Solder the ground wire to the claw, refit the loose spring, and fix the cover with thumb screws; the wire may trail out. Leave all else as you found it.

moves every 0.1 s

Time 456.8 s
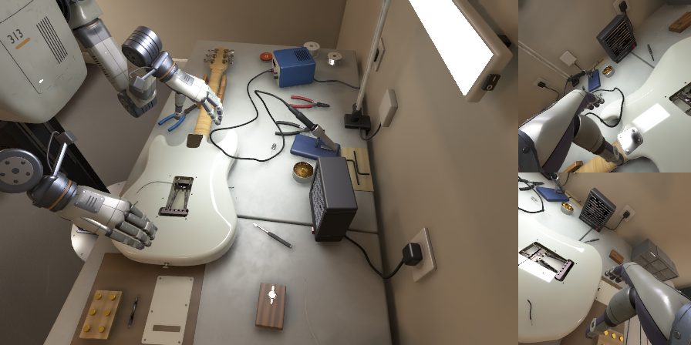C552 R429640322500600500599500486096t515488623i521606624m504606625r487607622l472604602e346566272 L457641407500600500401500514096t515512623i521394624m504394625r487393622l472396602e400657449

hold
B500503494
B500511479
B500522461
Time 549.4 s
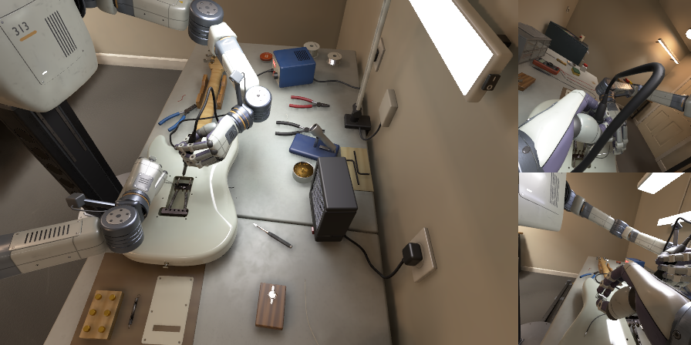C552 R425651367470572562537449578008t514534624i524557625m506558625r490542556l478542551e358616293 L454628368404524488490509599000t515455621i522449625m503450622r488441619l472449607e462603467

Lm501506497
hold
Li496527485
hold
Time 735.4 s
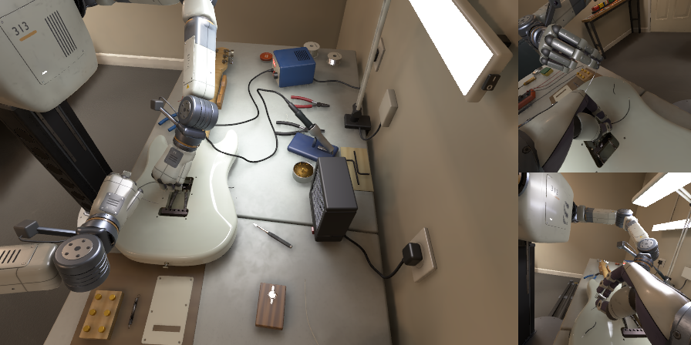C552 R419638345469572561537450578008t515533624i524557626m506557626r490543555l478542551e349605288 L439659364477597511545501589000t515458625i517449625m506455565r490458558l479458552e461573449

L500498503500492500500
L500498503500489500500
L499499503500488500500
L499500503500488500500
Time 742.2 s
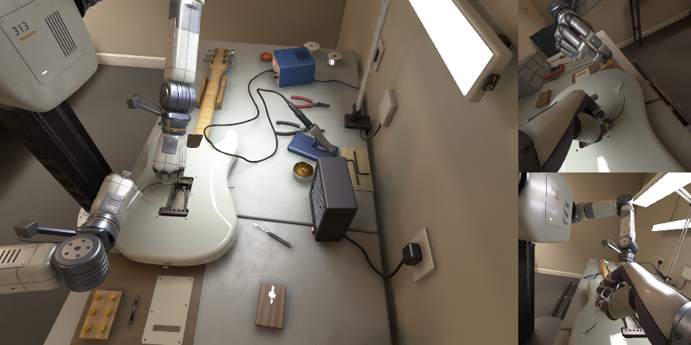C552 R419638345469572561537450578008t516533624i524557626m506556625r490543555l478542551e349605288 L436659369477597501503500600000t515459624i517447626m506456568r490458560l479460554e458555450

Li501504499
hold
Lt501496498
hold
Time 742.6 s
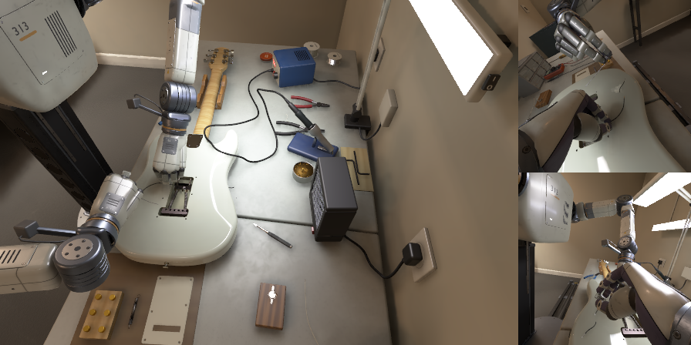C552 R419638345469572561537450578008t516533624i524557626m506556625r490543555l478542551e349605288 L436660369477597501503500600000t515458624i517447626m506456568r490459560l479460554e458555450

hold
hold
L500501500
hold
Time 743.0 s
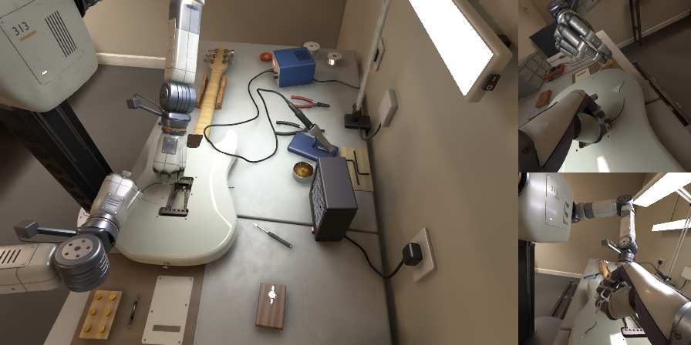C552 R419638345469572561537450578008t516533624i524557626m506556625r490543555l478542551e349605288 L436660369477597501503500600000t515459624i517447626m506456568r490459560l479460554e458555450

hold
L500501500t501494499i501506498
Lt501493498i501508497m500500499r499499499
Lt501492498m500500498r499499498l500499499
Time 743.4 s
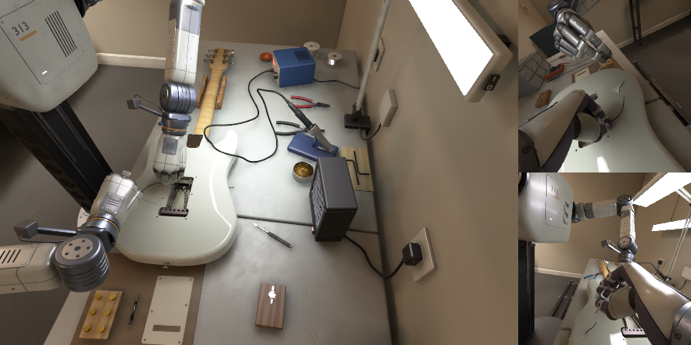C552 R419638345469572561537450578008t516533624i524557626m506556625r490543555l478542551e349605288 L436660369477597501503500600000t515458624i518448626m506456568r490459560l479460554e458556449

Lm500500498
Lm500500498r500499498l500499498
L499500500
L498501500
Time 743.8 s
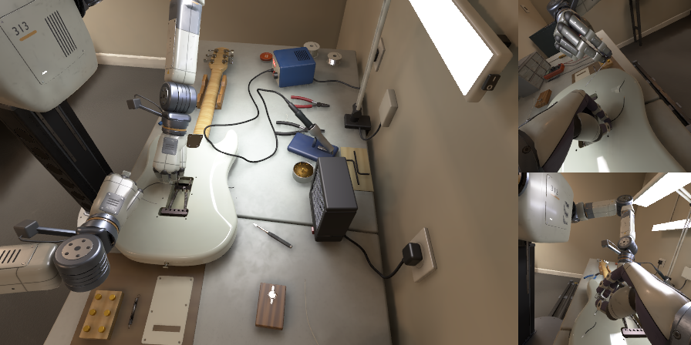C552 R419638345469572561537450578008t516533624i524557626m506556625r490543555l478542551e349605288 L436660369477597501503500600000t515458624i517448626m506456565r490458558l478459552e458556449

L496501500t501492498
L496501500i500508497
L495501500
L495501501
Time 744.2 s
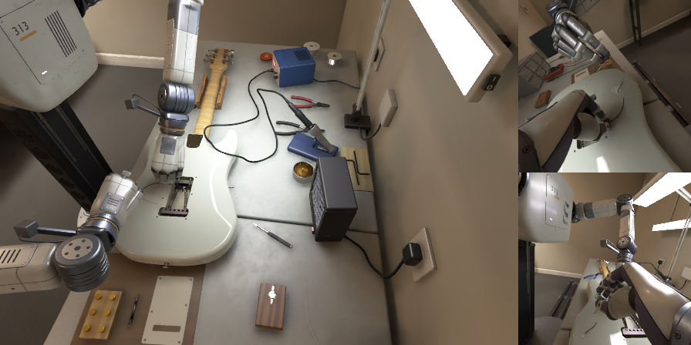C552 R419638345469572561537450578008t516533624i524557626m506556625r490543555l478542551e349605288 L435660369477597500503500600000t514457624i516447626m506456565r490457558l478459552e458555449

L496501501
hold
hold
hold
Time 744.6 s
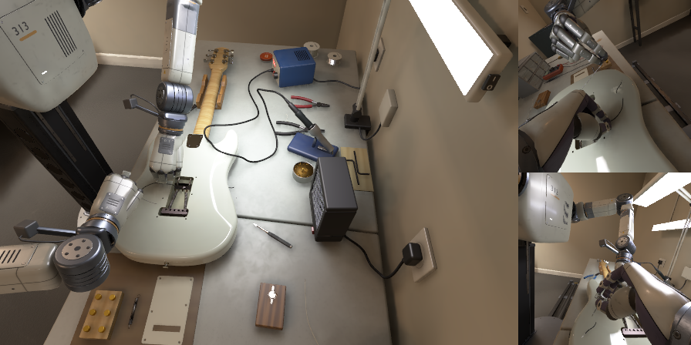C552 R419638345469572561537450578008t516533624i524557626m506556625r490543555l478542551e349605288 L434660369477597501503500600000t514457624i516447626m506456565r490457558l478459552e457555448

L499501500
L498501500
L497501500
L497500501500499500500
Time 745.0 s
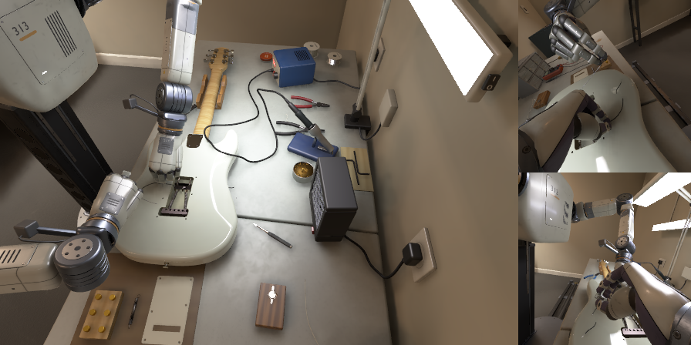C552 R419638345469572561537450578008t516533624i524557626m506556625r490543555l478542551e349605288 L434660369478597501503500600000t514457624i516447626m506456565r490457558l478459552e457554448

L498500502
L499501503500498500500
L499501502500498500500
L500501502500498500500
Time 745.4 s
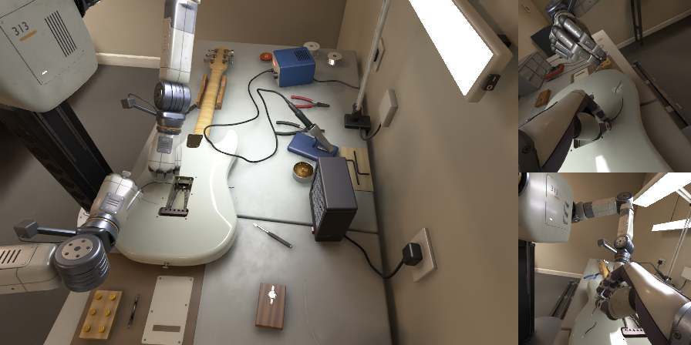C552 R419638345469572561537450578008t516533624i524557626m506556625r490543555l478542551e349605288 L433660370478597500501500600000t514457624i516447626m506456565r490457558l478459552e457553448

L500501502500498500500
hold
hold
L500501500
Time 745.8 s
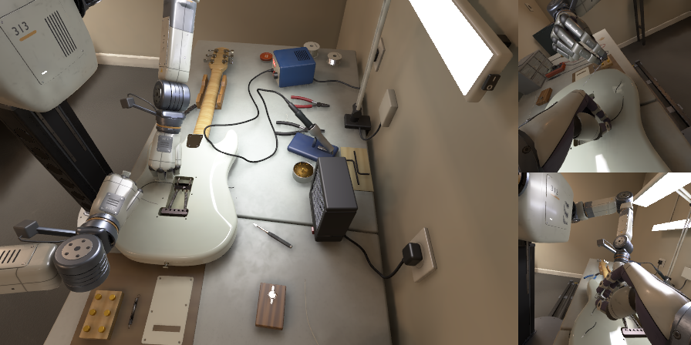C552 R419638345469572561537450578008t516533624i524557626m506556625r490543555l478542551e349605288 L433660370478597500499500600000t514457624i516447626m506456565r490457558l478459552e457553448

hold
hold
hold
L502501500
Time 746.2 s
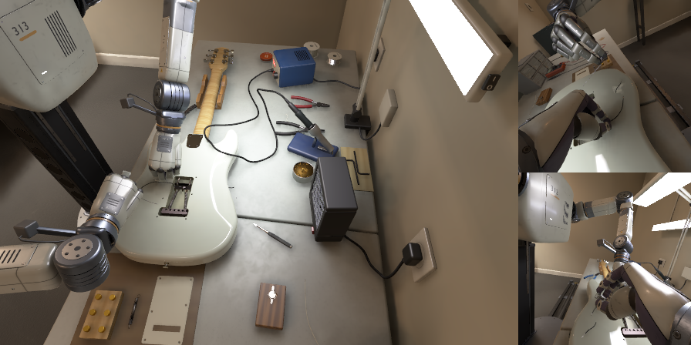C552 R419638345469572561537450578008t516533624i524557626m506556625r490543555l478542551e349605288 L433660370478597500499500600000t514457624i516447626m506456565r490457558l478459552e456552448

L503501500
L504501500
L505501500
L505500499
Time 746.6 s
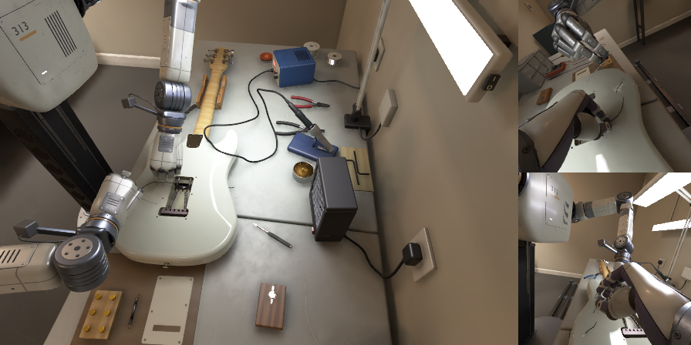C552 R419638345469572561537450578008t516533624i524557626m506556625r490543555l478542551e349605288 L434660370478597500499500600000t515457624i516447626m506456565r490457558l478459552e457553448

L504501499
hold
hold
hold
